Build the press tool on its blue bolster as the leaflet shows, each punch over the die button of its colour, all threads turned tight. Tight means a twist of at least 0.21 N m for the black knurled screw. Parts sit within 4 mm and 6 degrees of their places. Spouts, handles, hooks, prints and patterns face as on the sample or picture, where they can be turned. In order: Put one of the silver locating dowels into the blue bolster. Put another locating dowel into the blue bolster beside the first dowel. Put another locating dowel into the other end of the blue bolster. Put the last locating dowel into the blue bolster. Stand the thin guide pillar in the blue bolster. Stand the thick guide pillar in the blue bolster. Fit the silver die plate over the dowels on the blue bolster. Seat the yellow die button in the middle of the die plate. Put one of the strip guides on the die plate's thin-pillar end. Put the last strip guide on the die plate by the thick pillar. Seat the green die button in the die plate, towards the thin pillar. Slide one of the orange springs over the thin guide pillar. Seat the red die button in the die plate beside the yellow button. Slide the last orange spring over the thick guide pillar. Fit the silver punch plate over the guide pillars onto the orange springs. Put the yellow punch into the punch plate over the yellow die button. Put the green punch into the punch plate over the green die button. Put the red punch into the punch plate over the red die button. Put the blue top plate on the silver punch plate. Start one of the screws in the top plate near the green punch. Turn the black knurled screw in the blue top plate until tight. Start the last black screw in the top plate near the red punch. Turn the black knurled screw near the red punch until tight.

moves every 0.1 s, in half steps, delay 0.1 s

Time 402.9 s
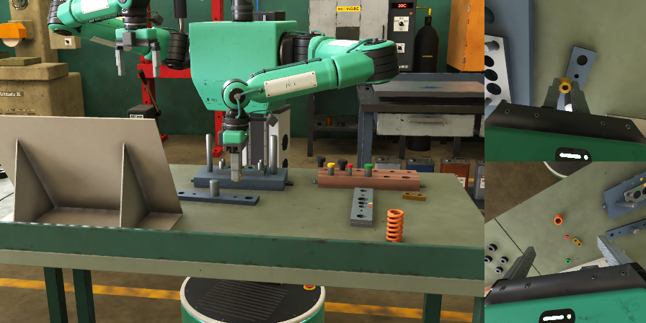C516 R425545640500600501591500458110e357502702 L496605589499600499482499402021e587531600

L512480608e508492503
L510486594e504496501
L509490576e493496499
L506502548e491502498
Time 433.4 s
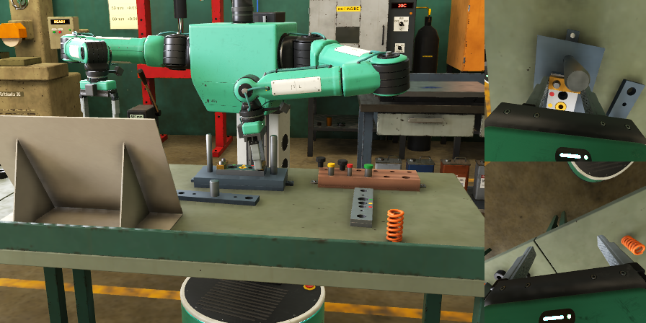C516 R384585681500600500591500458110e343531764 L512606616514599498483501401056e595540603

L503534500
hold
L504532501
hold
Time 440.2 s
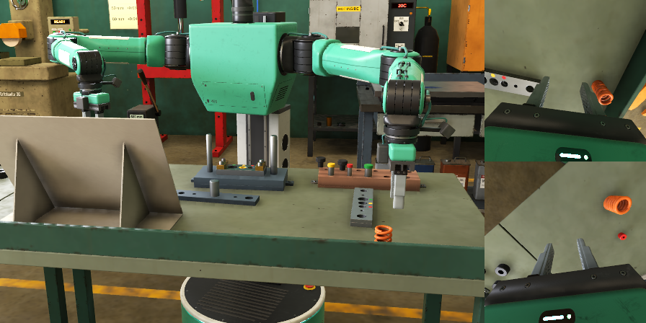C516 R387591647500600501582501442042e343528729 L580598516501600500483500401055e603537607

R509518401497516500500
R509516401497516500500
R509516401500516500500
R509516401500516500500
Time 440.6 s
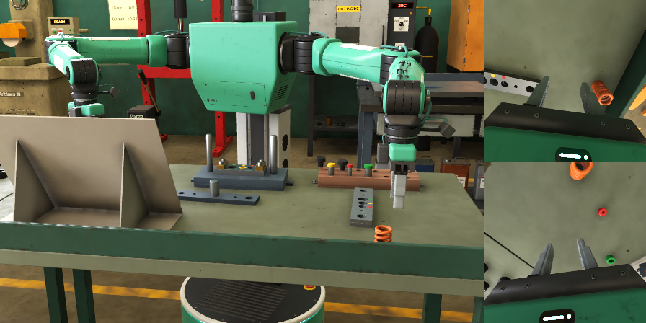C516 R389595624500600500574500433042e349530708 L580598516501600500483500401055e603537607

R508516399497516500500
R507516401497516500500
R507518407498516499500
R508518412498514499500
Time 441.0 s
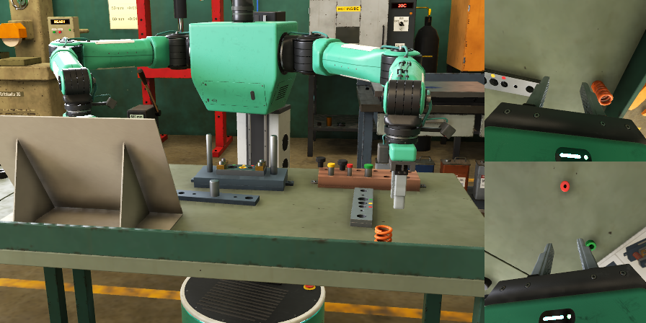C516 R391599602500600501565500424042e359533689 L580598516500600500483500401055e603537607

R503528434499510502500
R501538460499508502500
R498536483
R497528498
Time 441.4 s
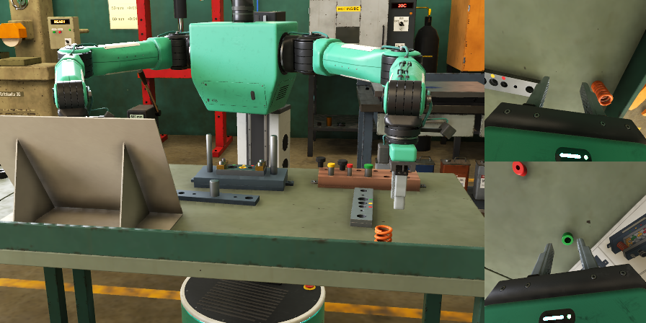C516 R392606586500600501558501419042e370537676 L580598516500600500483500401055e604537607

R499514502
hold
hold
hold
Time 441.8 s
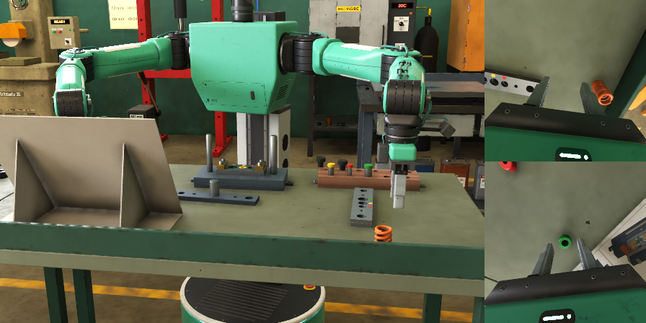C516 R392610585500600500558500418042e371539675 L580598516500600500483500401055e604537607

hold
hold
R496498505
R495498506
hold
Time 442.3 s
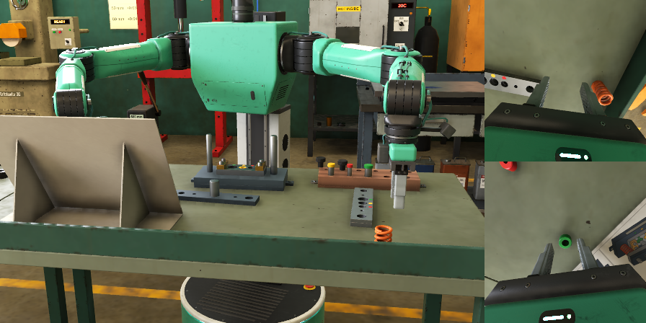C516 R392610586500600500558500418042e371539676 L580598516500600500483500401055e604537607

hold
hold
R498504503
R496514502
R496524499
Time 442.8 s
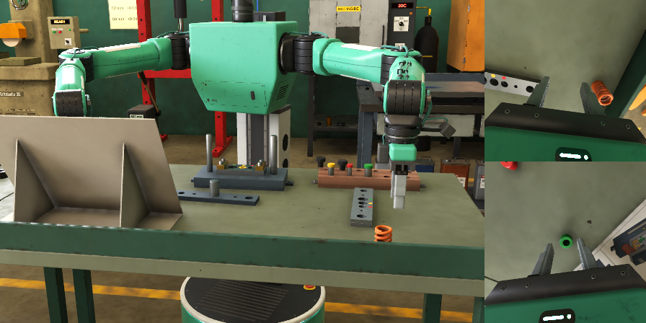C516 R391611586500600500558500418042e371539676 L580598516500600500483500401055e603537607

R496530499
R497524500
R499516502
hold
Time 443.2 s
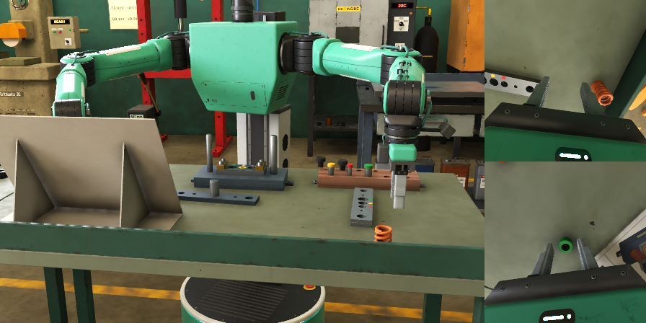C516 R391617585500600500558500419042e372543675 L580598516500600500483500401055e603537607

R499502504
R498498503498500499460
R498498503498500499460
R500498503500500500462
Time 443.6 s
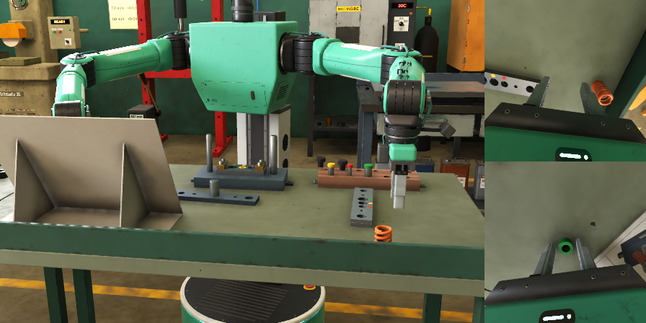C516 R390618585500600500558500419028e372543675 L580598516500600500483500401055e604537607

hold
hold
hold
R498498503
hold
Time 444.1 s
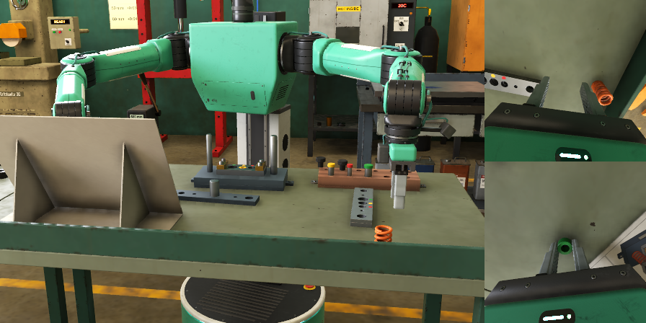C516 R391618585500600500558500419025e372543675 L580598516500600500483500401055e603537607

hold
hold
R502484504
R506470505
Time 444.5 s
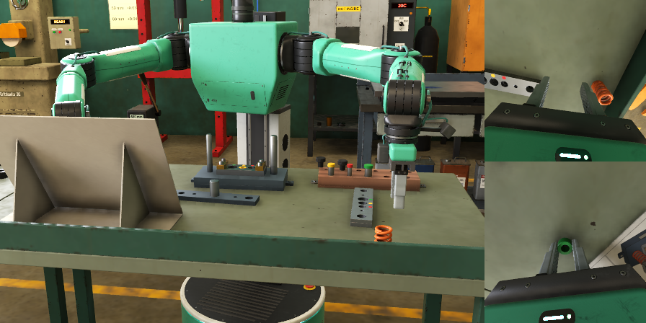C516 R390617585500600500558500419025e372543675 L580598516500600500483500401055e603537607

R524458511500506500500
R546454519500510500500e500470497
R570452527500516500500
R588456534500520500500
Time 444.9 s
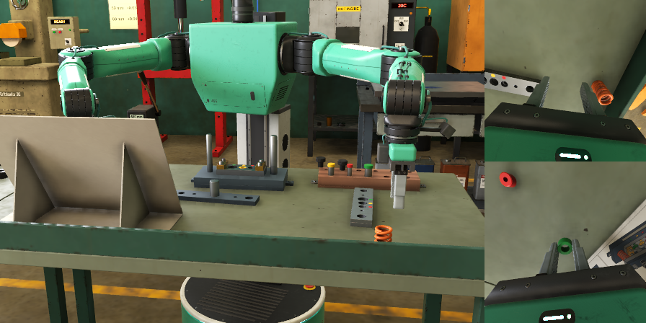C516 R398609588500600500553500415025e370538676 L580598516500600500483500401055e604537607

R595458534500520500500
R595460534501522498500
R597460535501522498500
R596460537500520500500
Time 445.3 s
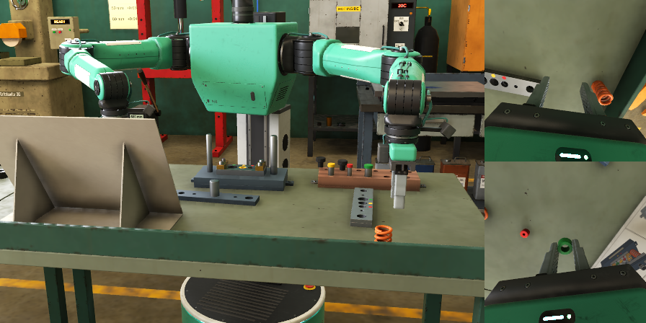C516 R419600595500600500538500408025e371533675 L580598516500600500483500401055e604538607

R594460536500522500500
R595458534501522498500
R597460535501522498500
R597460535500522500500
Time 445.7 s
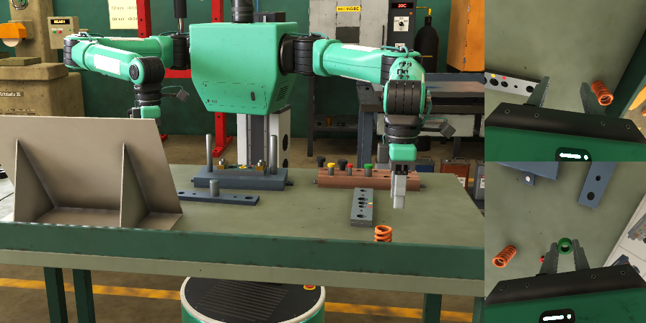C516 R441591602500600500523500403025e377528670 L580598516500600500483500401055e603538607

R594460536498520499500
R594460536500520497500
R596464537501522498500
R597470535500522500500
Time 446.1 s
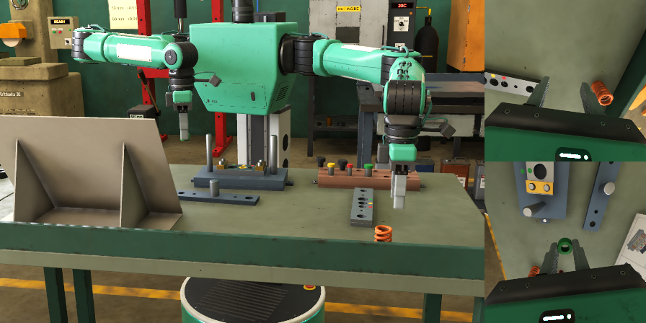C516 R462582609500600500506500400025e385522664 L580598516500600500483500401055e603538607

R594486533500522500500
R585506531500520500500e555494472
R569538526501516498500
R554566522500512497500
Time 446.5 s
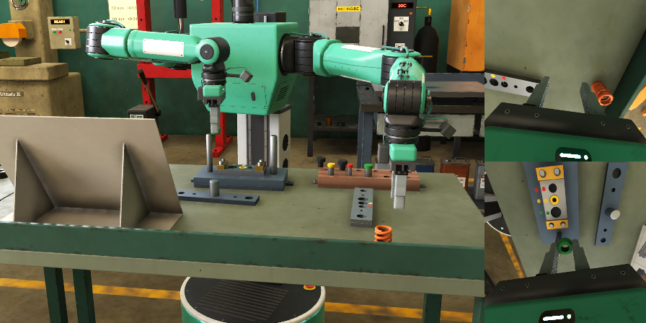C516 R482582615500600500491500400025e398519658 L580598516500600500483500401055e603537607

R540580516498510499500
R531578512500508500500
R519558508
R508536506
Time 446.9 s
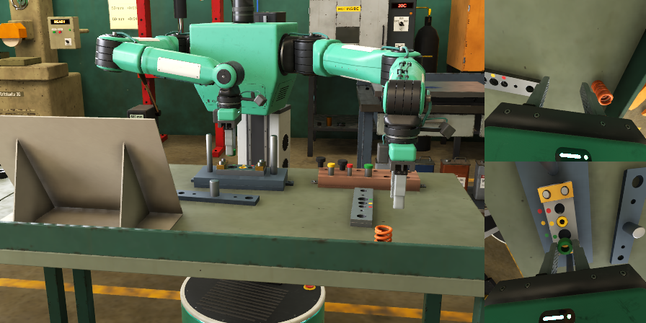C516 R491599618500600501484501401025e406527653 L580598516500600500483500401055e603537607

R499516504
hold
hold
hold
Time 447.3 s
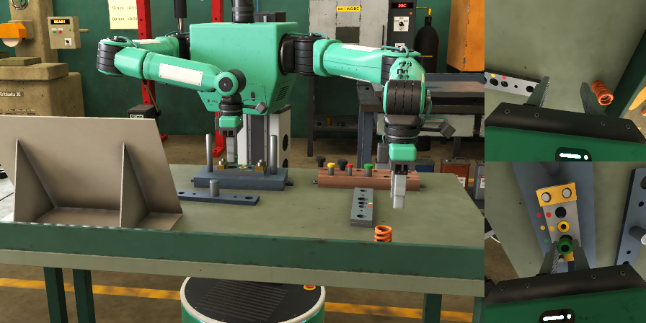C516 R492602618500600500484500401025e407530653 L580598516500600500483500401055e603537607

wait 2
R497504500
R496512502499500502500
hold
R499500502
